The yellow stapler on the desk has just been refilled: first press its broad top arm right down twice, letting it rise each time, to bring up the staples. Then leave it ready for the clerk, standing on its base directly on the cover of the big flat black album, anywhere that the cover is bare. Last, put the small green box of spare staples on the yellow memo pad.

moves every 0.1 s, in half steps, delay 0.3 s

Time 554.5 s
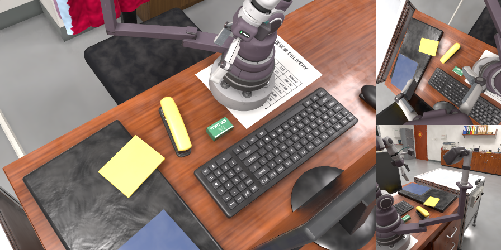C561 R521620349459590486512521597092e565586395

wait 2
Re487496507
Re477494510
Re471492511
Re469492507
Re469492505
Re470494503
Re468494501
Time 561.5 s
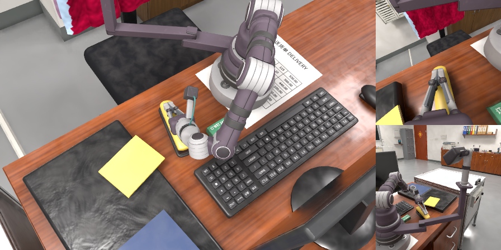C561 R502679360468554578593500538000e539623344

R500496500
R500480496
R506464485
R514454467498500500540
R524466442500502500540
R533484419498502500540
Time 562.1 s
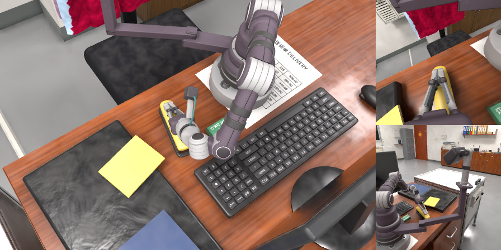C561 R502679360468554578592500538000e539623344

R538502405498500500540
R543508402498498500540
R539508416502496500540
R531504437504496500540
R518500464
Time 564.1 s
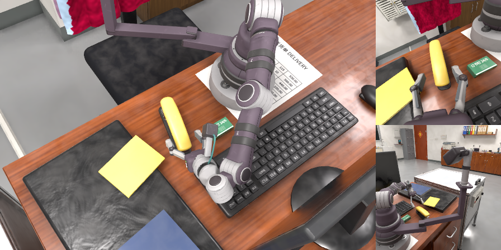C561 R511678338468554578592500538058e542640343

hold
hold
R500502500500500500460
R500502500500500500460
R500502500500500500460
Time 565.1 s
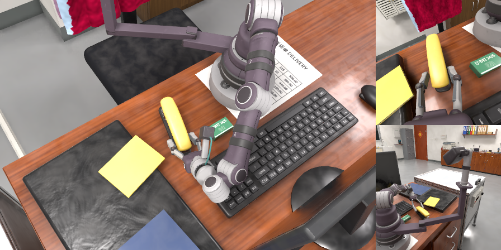C561 R510684340468554578592500538037e543642344

hold
hold
R496484498500496500500
R493466493500492500500
R482440484500480500500
R470424477500468500500
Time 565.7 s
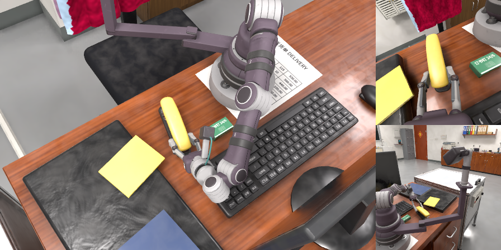C561 R510684340468554578592500538034e542642344

R457424465500458500500
R448436460500450500500
R443456454502448502500
R439474451502446502500
R437486449500446502500
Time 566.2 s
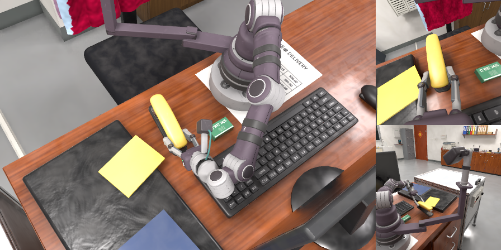C561 R506674337458555572586500551034e547633342

R437494447500444500500
R437498447500444500500
R437500447500444502500
R435500447500446502500
R435500447500446502500
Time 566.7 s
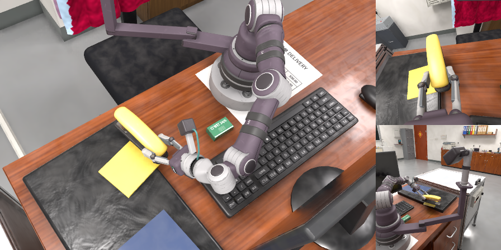C561 R495668328435555553563500577034e548629342

R435500445500446502500
R435502445500444500500
R432506443500446500500
R432510443500450500500
R439514447500460502500
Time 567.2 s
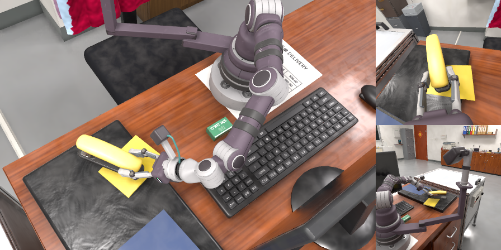C561 R482668318421555527532500595034e546628342

R450516457500470502500
R469512473
R484508484500490500500
R493504493
hold
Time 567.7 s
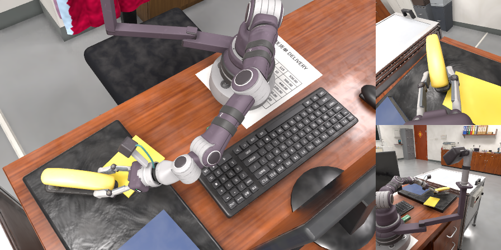C561 R470670308416555502502500600034e537631344

hold
hold
R500508500498500502500
R500518500
R500526500
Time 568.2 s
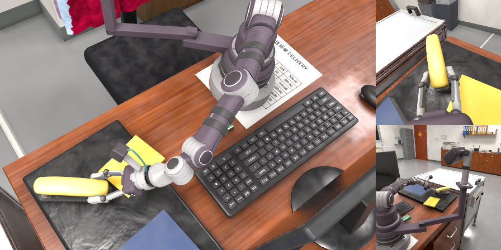C561 R468671306416555498497500600034e534633345

R500526500
R500520500
hold
hold
R500502500
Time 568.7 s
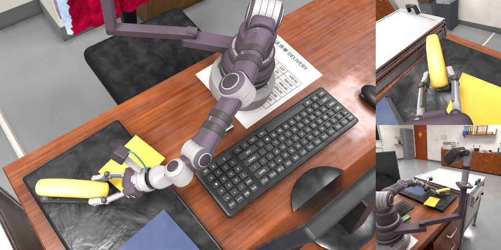C561 R468675306416554498497500600034e533636345

hold
hold
R500502500500500498523
R498500500
hold
hold
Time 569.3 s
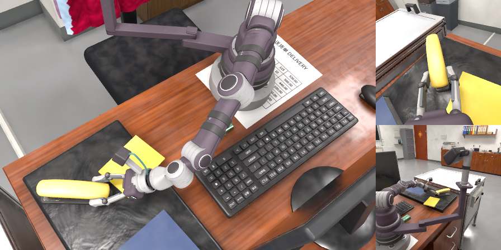C561 R468676306416554498498500600034e533637345

hold
hold
hold
hold
R506486501
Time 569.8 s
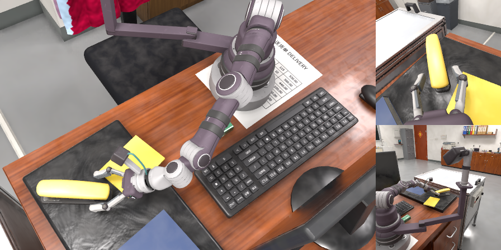C561 R468676306416555498498500600057e532637346

R514468499
R526440501
R542424506500502500527
R562424523500514498500
R580440541500526496500
R594462558501538492500
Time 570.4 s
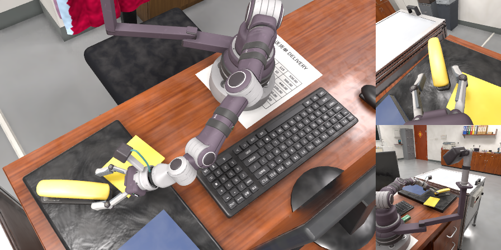C561 R470670306416555498497500600058e536633344

R601480571499546490500
R605492575499552490500
R606498580499554490500
R606500580499554490500
R606500580497554490500
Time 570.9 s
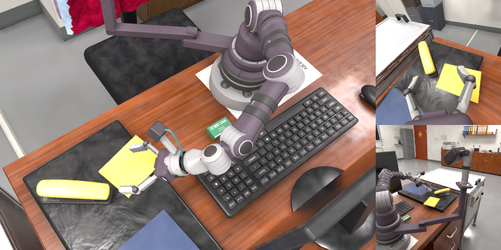C561 R486661314420558513516501599080e551619343

R606502580497554490500
R608504580497556490500
R610514580497554492500
R610528578495552491500
R605546575495548493500
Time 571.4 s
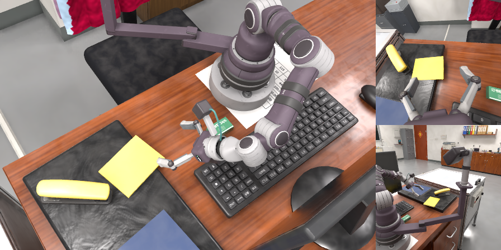C561 R506661329432564537549501587084e561612347

R597562571497542494500
R586574563496534496500
R575580554496528496500
R560574543498520496500
R545560531498516498500
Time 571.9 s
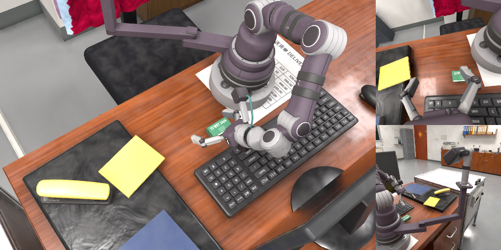C561 R526668343450568553573500568084e564606352

R526538519
R513520509
hold
hold
hold
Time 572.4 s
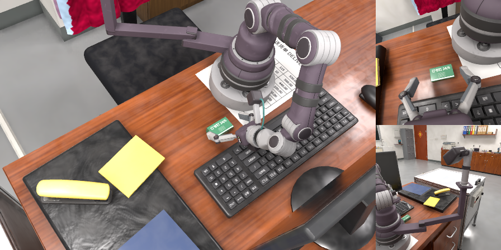C561 R536680350457569558580501560084e562608349

hold
R500508504
R497518506
R493532511
R491540513
R489540513
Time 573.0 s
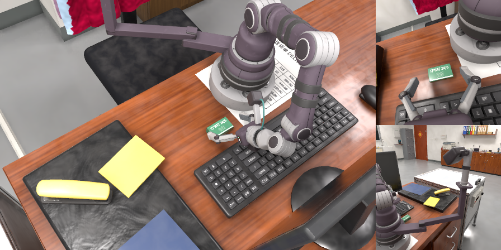C561 R536681351457569558581500559084e562609349

R491534511
R495522508
R498512504
hold
R500502500500500498460
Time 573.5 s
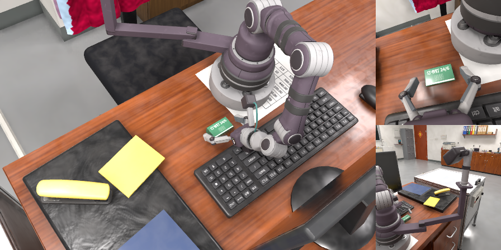C561 R534688353457569558581500559085e561613347

R500502500500500500460
R500502500500500500460
R500502500500500500460
R500500500500500500460
R500500500500500500460
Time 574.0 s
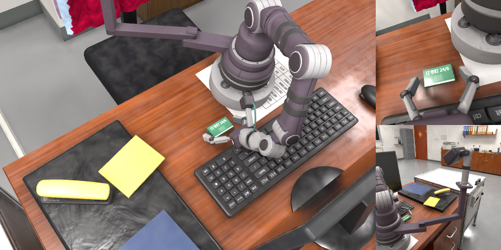C561 R534689353458569558581500559079e561614346

R500500500500500500460
R500500500500500500490
R500500500500500500490
R500500500500500500490
hold
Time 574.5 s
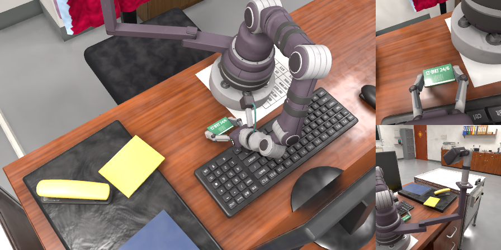C561 R534689353458569558581500559059e561614346

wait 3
R494488497500496500500
R487474493500492500500
R473452485500486500500
R458432475500478500500
R438424463500470500500
R420426453500462500500
R401444445500458502500
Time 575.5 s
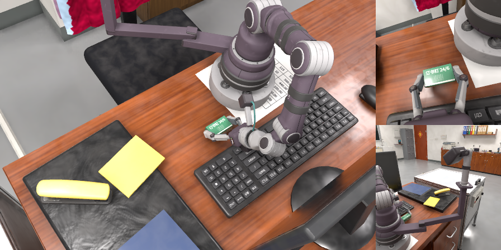C561 R532686352456570556579500562059e561612347

R390462438500454502500
R382478433500454502500
R379488429500452502500
R377496429500454502500
R379500429500456502500
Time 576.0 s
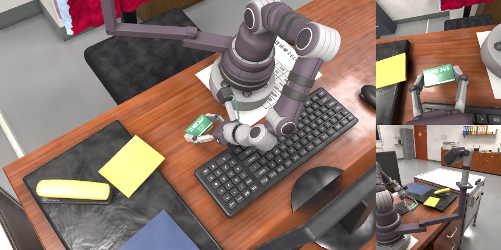C561 R517674344445570545563500578059e561607350

R386508434500460502500
R398512441500466502500
R418516453500474502500
R439516465500482502500
R462512478
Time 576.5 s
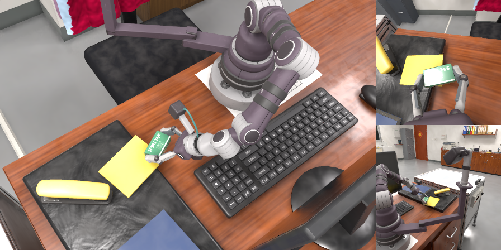C561 R495673331434570528538499592059e553613346

hold
hold
hold
hold
hold
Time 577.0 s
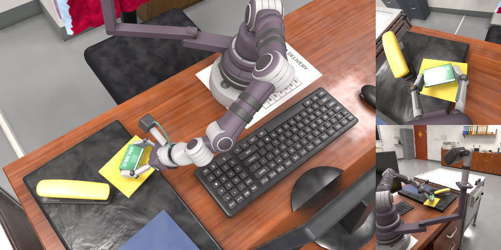C561 R483675324431569520527500596059e546619344

R500508500
R500516500
R500522500
R500524500
R500518500
hold
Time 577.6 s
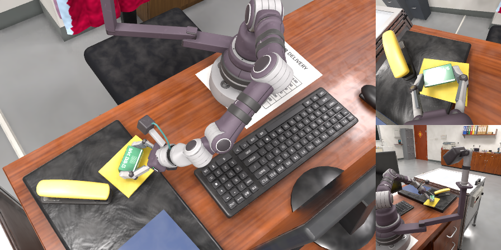C561 R483676324431569519527500596059e545620343

hold
hold
hold
R500502500500500500517
hold
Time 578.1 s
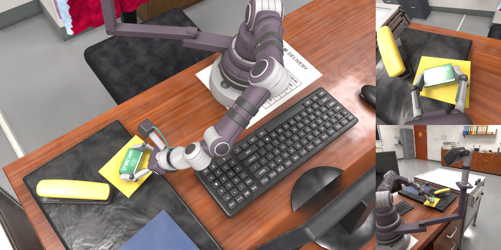C561 R483680324431569519527500596059e545622343

hold
hold
hold
hold
R502494500
R506482499
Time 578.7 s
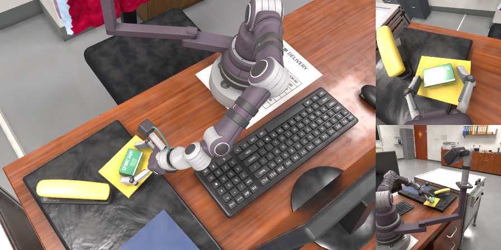C561 R483680324431569519527500596076e545622343

R515464496
R525442493
R535426492
R543418488
R545424489
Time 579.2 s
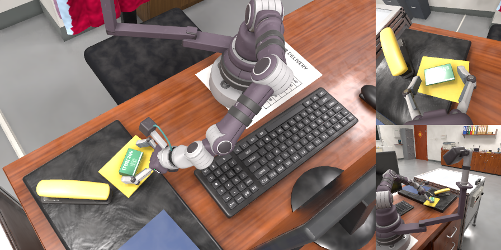C561 R484677324431569519527500596076e546620343

R539438490
R527458495
hold
R506490499
hold
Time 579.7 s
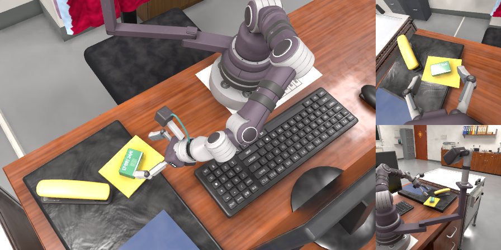C561 R492663321431569519527500596076e552612346

hold
hold
hold
hold
hold
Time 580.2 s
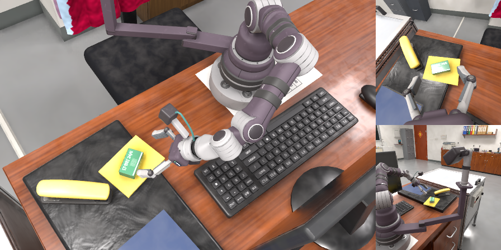C561 R493661321431569519527500596076e553610347

hold
hold
hold
hold
hold
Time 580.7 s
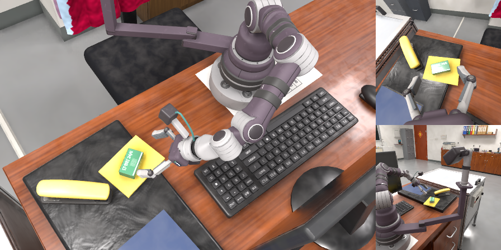C561 R493661321431569519527500596076e553610347

done
